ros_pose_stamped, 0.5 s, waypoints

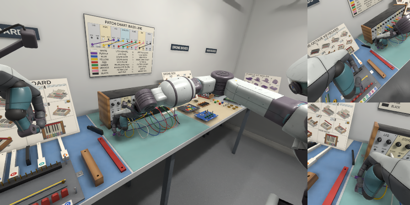R 790 181 26, -3 35 -93, 100 -3 -5, 0, tips 24 45 133, 28 69 136, 9 55 87. L 627 463 236, -24 -12 -96, -95 23 21, 8, tips 24 -38 133, 26 -78 135, 9 -54 93. Base. Camera 226 441 450, 70 -62 -36, -64 -76 7
right_pose: {position: {x: 0.7896, y: 0.1811, z: 0.0255}, orientation: {x: -0.709, y: -0.681, z: -0.112, w: 0.141}}
right_gripper: {position: 0.0000}
right_thumb: {thumb_x: 0.0240, thumb_y: 0.0451, thumb_z: 0.1329}
right_index: {index_x: 0.0276, index_y: 0.0686, index_z: 0.1355}
right_middle: {middle_x: 0.0089, middle_y: 0.0547, middle_z: 0.0867}
left_pose: {position: {x: 0.6274, y: 0.4632, z: 0.2364}, orientation: {x: 0.618, y: -0.774, z: -0.030, w: 0.133}}
left_gripper: {position: 0.0078}
left_thumb: {thumb_x: 0.0236, thumb_y: -0.0380, thumb_z: 0.1331}
left_index: {index_x: 0.0261, index_y: -0.0782, index_z: 0.1353}
left_middle: {middle_x: 0.0087, middle_y: -0.0542, middle_z: 0.0927}
base: {forward: 0.0000, left: 0.0000, turn_left: 0.000}

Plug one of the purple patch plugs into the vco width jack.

right_pose: {position: {x: 0.7817, y: 0.2728, z: 0.1100}, orientation: {x: -0.711, y: -0.667, z: -0.150, w: 0.164}}
right_gripper: {position: 0.0005}
right_thumb: {thumb_x: 0.0249, thumb_y: 0.0494, thumb_z: 0.1313}
right_index: {index_x: 0.0287, index_y: 0.0631, index_z: 0.1324}
right_middle: {middle_x: 0.0089, middle_y: 0.0547, middle_z: 0.0801}
left_pose: {position: {x: 0.6274, y: 0.4641, z: 0.2360}, orientation: {x: 0.618, y: -0.774, z: -0.030, w: 0.133}}
left_gripper: {position: 0.0077}
left_thumb: {thumb_x: 0.0236, thumb_y: -0.0381, thumb_z: 0.1331}
left_index: {index_x: 0.0261, index_y: -0.0788, index_z: 0.1353}
left_middle: {middle_x: 0.0087, middle_y: -0.0543, middle_z: 0.0929}
base: {forward: 0.0002, left: 0.0001, turn_left: 0.000}
